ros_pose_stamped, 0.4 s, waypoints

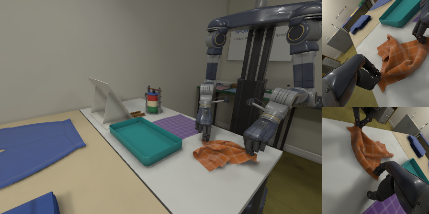R 425 -56 19, -9 -4 -100, 90 44 -10, 58, tips 15 10 124, 24 83 126, 6 83 126, -10 40 66, -21 39 59. L 493 156 53, 0 0 -100, -94 35 0, 0, tips 15 -34 123, 23 -44 123, 5 -41 122, -10 -43 56, -22 -42 51. Base. Camera 1085 233 399, -70 -64 -32, -68 74 0
right_pose: {position: {x: 0.4248, y: -0.0560, z: 0.0190}, orientation: {x: -0.530, y: -0.847, z: 0.041, w: 0.026}}
right_gripper: {position: 0.0579}
right_thumb: {thumb_x: 0.0151, thumb_y: 0.0101, thumb_z: 0.1243}
right_index: {index_x: 0.0236, index_y: 0.0830, index_z: 0.1256}
right_middle: {middle_x: 0.0062, middle_y: 0.0830, middle_z: 0.1256}
right_ring: {ring_x: -0.0099, ring_y: 0.0401, ring_z: 0.0660}
right_little: {little_x: -0.0215, little_y: 0.0394, little_z: 0.0592}
left_pose: {position: {x: 0.4932, y: 0.1558, z: 0.0528}, orientation: {x: -0.572, y: 0.820, z: -0.001, w: 0.000}}
left_gripper: {position: 0.0000}
left_thumb: {thumb_x: 0.0151, thumb_y: -0.0339, thumb_z: 0.1228}
left_index: {index_x: 0.0226, index_y: -0.0439, index_z: 0.1235}
left_middle: {middle_x: 0.0054, middle_y: -0.0413, middle_z: 0.1223}
left_ring: {ring_x: -0.0102, ring_y: -0.0433, ring_z: 0.0557}
left_little: {little_x: -0.0219, little_y: -0.0420, little_z: 0.0509}
base: {forward: 0.0000, left: 0.0000, turn_left: 0.000}

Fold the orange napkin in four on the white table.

right_pose: {position: {x: 0.4355, y: -0.0529, z: 0.0390}, orientation: {x: -0.532, y: -0.845, z: 0.043, w: 0.024}}
right_gripper: {position: 0.0581}
right_thumb: {thumb_x: 0.0152, thumb_y: 0.0104, thumb_z: 0.1243}
right_index: {index_x: 0.0236, index_y: 0.0830, index_z: 0.1250}
right_middle: {middle_x: 0.0061, middle_y: 0.0838, middle_z: 0.1250}
right_little: {little_x: -0.0211, little_y: 0.0394, little_z: 0.0582}
left_pose: {position: {x: 0.4941, y: 0.1559, z: 0.0531}, orientation: {x: -0.572, y: 0.820, z: -0.001, w: 0.000}}
left_thumb: {thumb_x: 0.0207, thumb_y: -0.0719, thumb_z: 0.1022}
left_index: {index_x: 0.0157, index_y: -0.0258, index_z: 0.1130}
left_middle: {middle_x: 0.0025, middle_y: -0.0267, middle_z: 0.1111}
left_ring: {ring_x: -0.0101, ring_y: -0.0430, ring_z: 0.0556}
left_little: {little_x: -0.0215, little_y: -0.0419, little_z: 0.0509}
